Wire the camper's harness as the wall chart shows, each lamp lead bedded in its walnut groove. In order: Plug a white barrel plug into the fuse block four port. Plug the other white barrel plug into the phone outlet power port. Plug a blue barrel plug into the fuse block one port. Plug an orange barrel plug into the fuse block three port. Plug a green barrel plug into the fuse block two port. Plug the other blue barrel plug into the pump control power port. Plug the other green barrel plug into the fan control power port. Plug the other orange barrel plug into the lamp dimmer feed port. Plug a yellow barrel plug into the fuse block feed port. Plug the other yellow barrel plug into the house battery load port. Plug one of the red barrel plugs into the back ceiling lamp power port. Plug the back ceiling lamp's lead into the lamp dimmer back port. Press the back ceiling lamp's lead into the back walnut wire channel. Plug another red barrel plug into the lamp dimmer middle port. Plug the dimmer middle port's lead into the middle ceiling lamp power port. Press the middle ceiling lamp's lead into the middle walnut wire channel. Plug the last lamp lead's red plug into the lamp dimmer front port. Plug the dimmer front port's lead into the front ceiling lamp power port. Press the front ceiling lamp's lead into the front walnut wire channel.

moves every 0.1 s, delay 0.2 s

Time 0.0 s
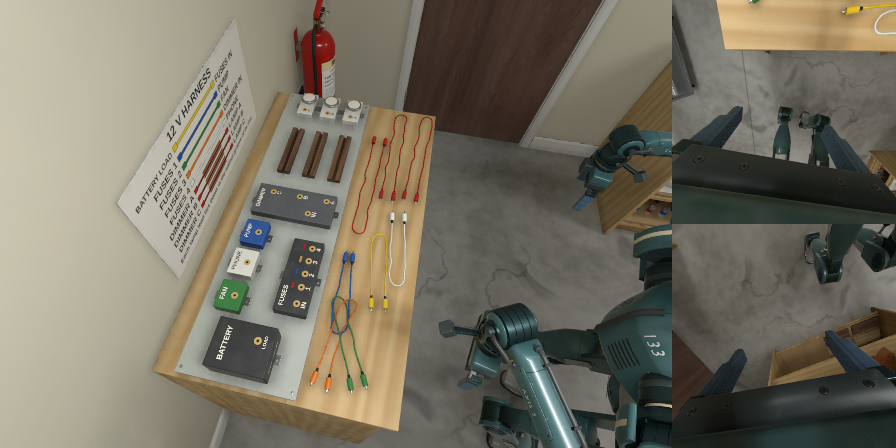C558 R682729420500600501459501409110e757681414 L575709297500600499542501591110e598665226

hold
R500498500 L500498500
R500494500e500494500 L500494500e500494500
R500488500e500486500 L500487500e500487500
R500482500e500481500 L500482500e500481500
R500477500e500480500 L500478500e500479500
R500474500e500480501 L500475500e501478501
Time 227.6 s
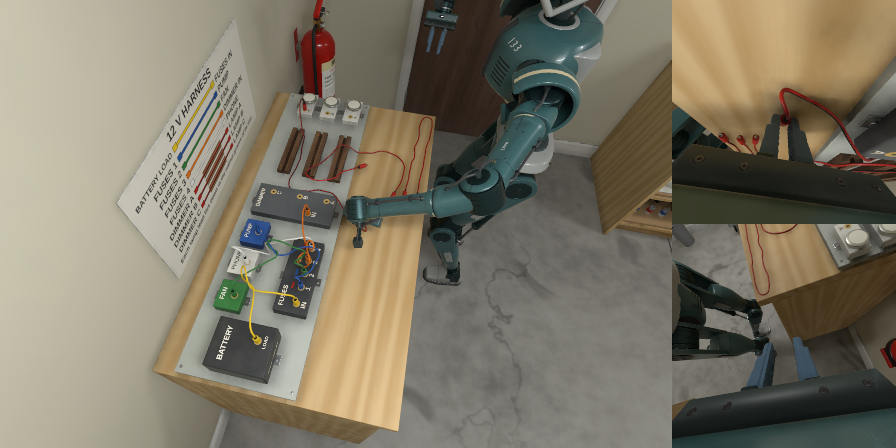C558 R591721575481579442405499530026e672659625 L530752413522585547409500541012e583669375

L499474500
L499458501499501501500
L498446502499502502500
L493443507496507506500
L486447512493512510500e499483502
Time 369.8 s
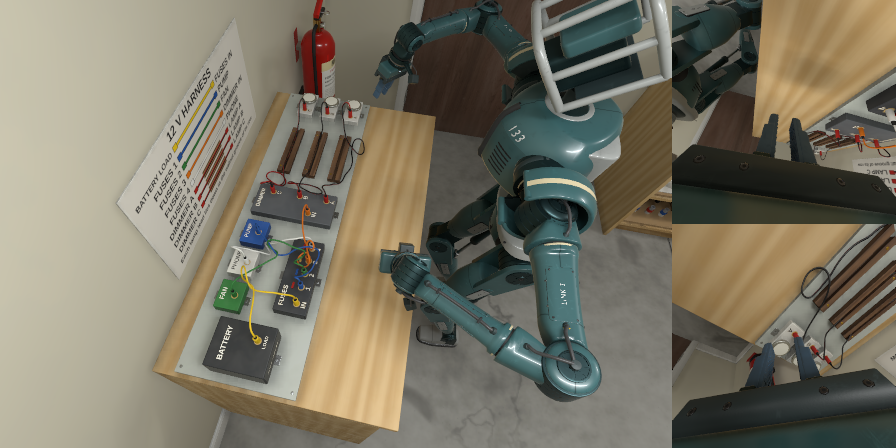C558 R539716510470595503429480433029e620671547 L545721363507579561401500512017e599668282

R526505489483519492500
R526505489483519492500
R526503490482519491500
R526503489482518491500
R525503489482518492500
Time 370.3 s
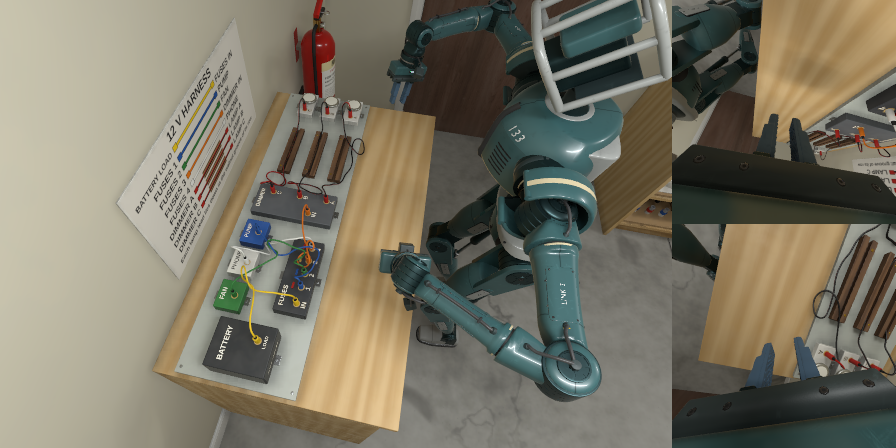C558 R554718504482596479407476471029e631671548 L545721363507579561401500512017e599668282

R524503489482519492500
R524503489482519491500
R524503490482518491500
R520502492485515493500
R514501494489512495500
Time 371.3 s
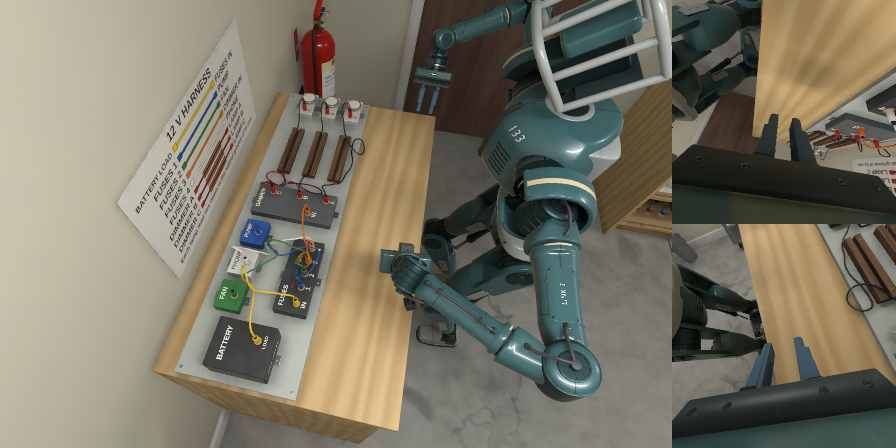C558 R574721495481579441405500531029e656663546 L545721363507579561401500512017e599668282

B500498500
B500492500
B500485500
B500479500
B500475500
B500471500
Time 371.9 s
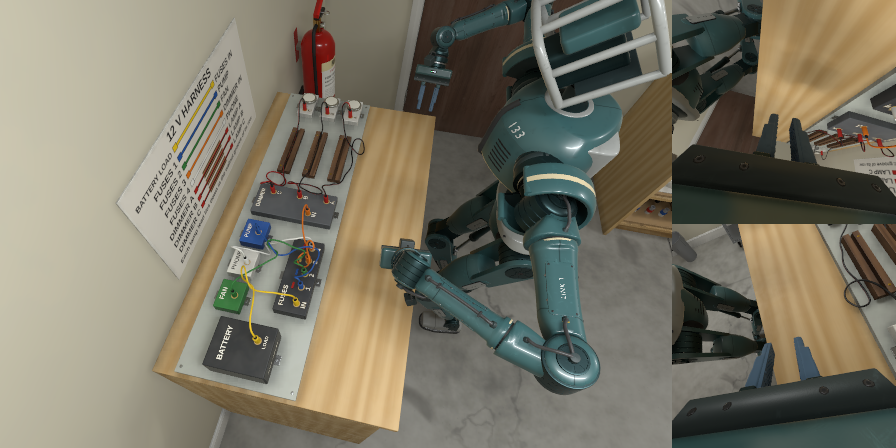C558 R575721499482579441405500530029e656663549 L546721367508579561401500512017e600668285

B500468500
B499466500
B499465500
B500467501
B500468501
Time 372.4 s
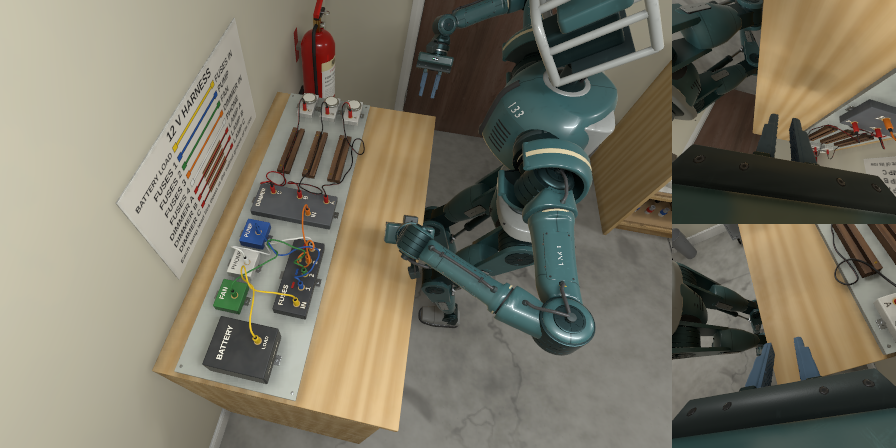C558 R579721516482579441405500530029e660663565 L550721384507579561401500512017e604668301

B500472500
B500477500
B500482500
B500488500
B500494500
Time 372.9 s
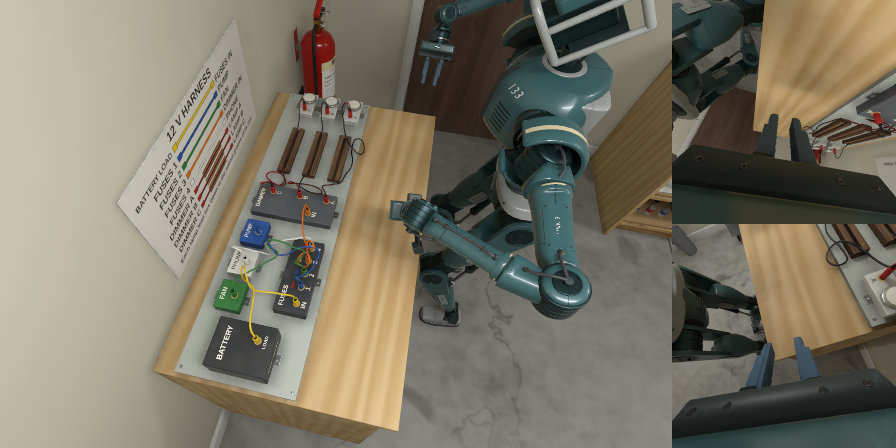C558 R582721531482579441405500530029e663663581 L554721399507579561401500512017e607668317

hold
hold
hold
hold
L498500508498505503511
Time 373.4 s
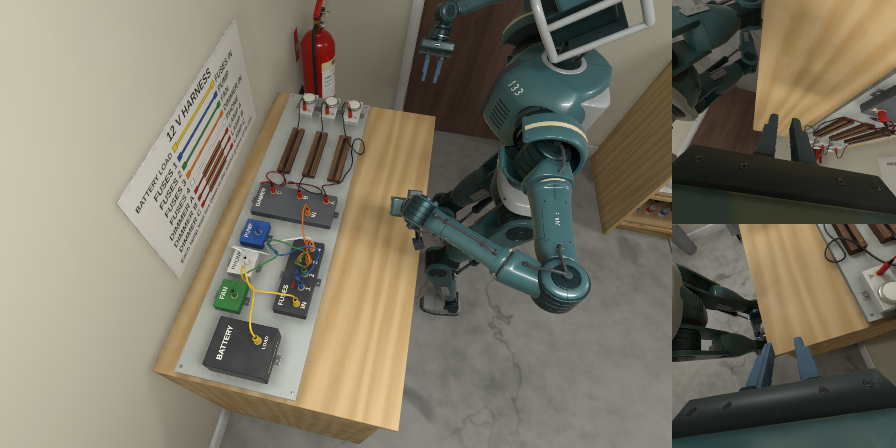C558 R582721533482579441405500530029e664663584 L554721401507579561401500512017e608668320

L495500518496511506500
L492500529493517509500
L490500536491521511500
L489500539491523512500
L489500538491523513500
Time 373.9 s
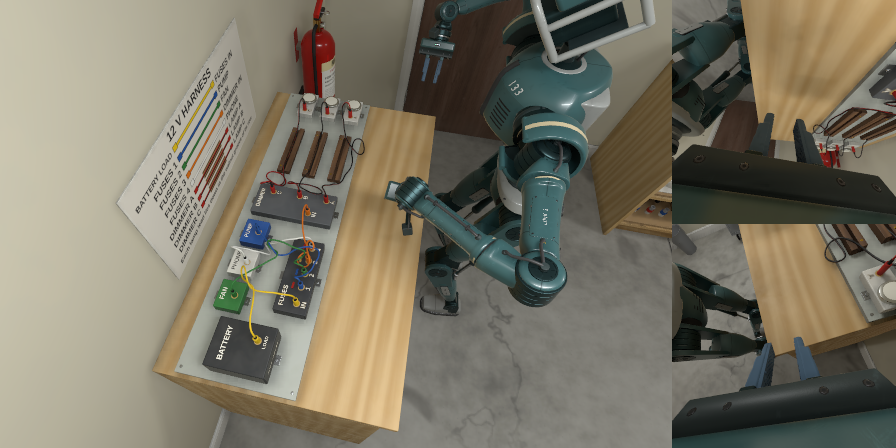C558 R583721533482579441405500530029e664663584 L552721410510584553405492531028e597666323

L489499537491523513500e449486535
L488499538491523513500e451482542
L488499539491523513500e456484544
L488499539491524513500e461487547
L488499538491523512500e466487551
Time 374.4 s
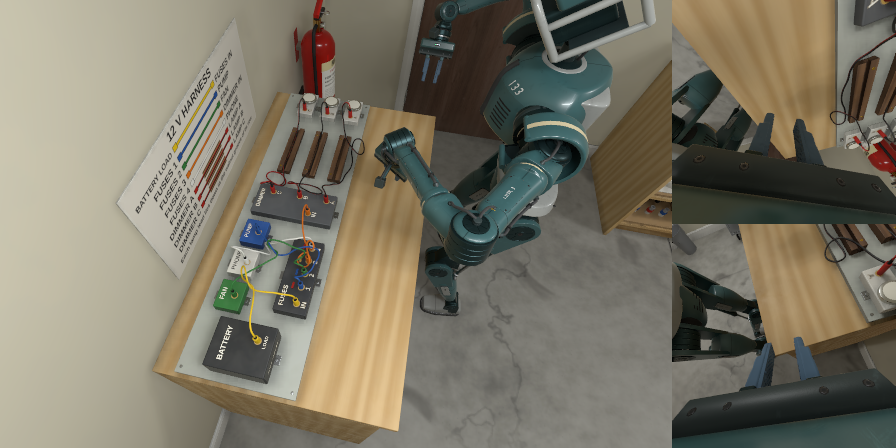C558 R583721533482579441405500530029e664663584 L545721431508594532432481571028e567659340

L487499539491523513500
L487499539491524513500
L486499540491524513500
L485501543491523512500
L485505547491522512500e489495560
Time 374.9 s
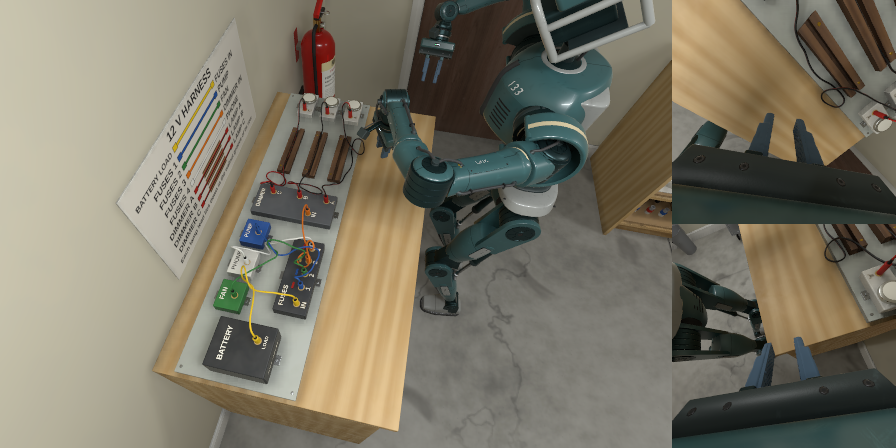C558 R582721533482579441405500530029e664663584 L538720452495599514475486596028e549652368

L486513549493518510500e494499560
L487521550495513508500
L488529549498507504500
L490533546500503502500
L492529536
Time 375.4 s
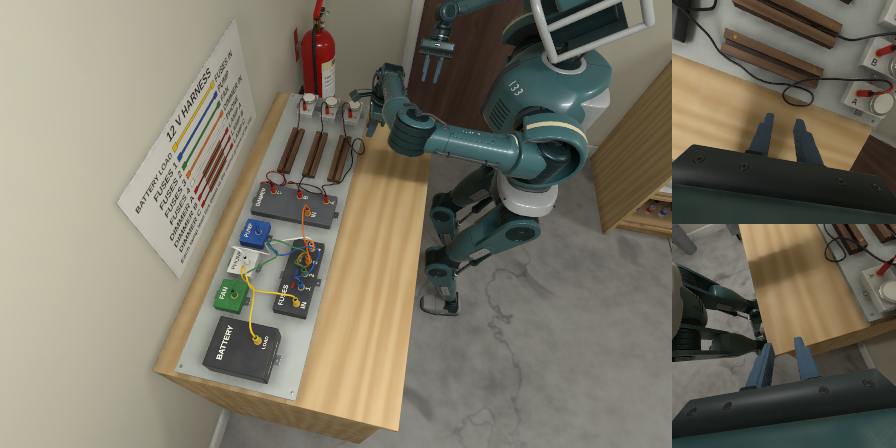C558 R583721533482579441405500530029e664663584 L530727479480598504510498599028e544652401

L494521525
L496511512
hold
L500501500
hold
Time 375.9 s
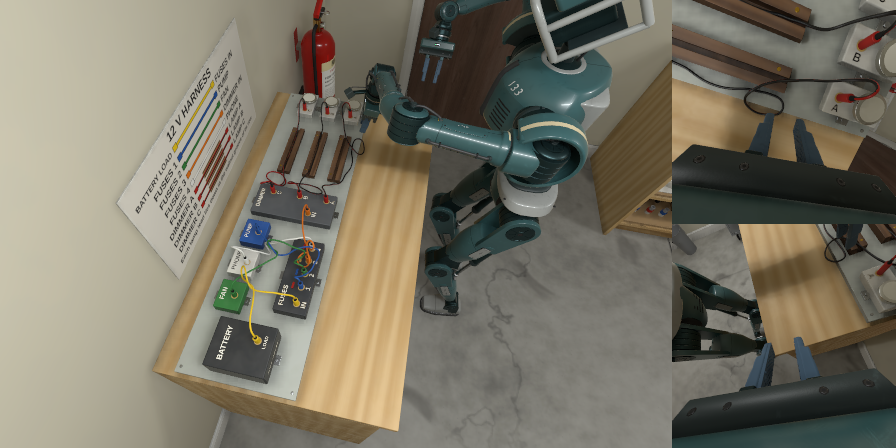C558 R582721533482579441405500530029e664663584 L527738493480598504511498599028e546663419

hold
hold
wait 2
L499504500
L498510500
L498515501
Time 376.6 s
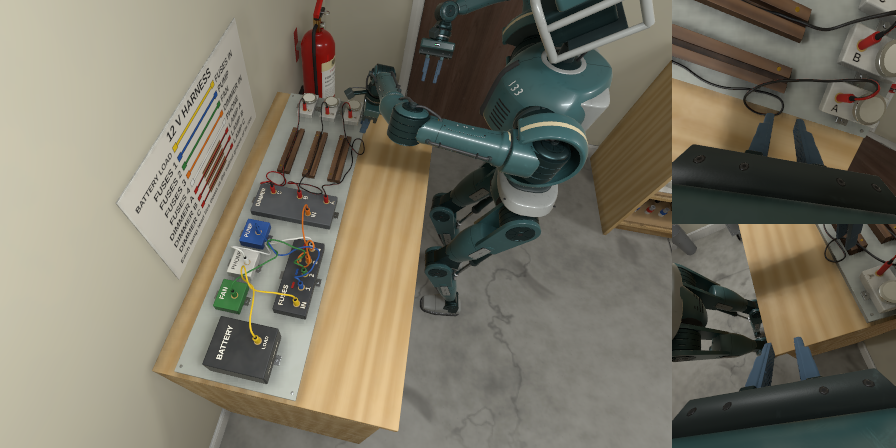C558 R583721533482579441405500530029e664663584 L527738493479598505511498599028e546663419

L498519501e501508504
L498521501e502508506
L497520501e502510505
L497517501e502510504
Re500501500 L499512501e501508502
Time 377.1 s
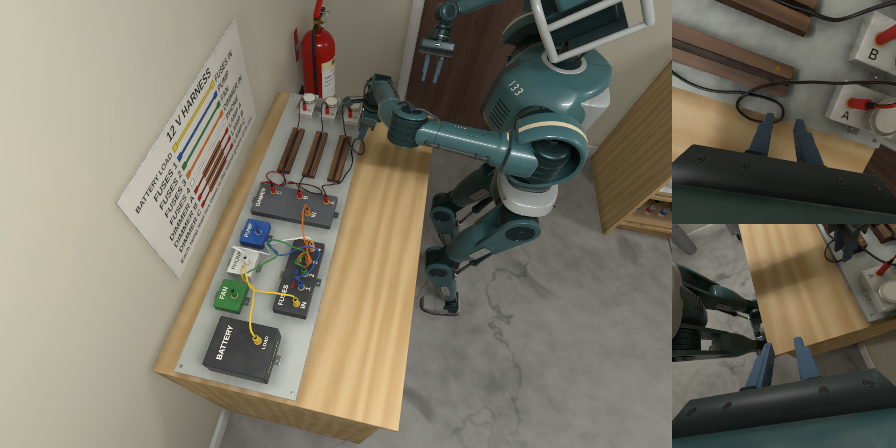C558 R583721533482579441405500530029e664663584 L526748494480598505511498599028e546667421

L500506501
hold
hold
hold
hold
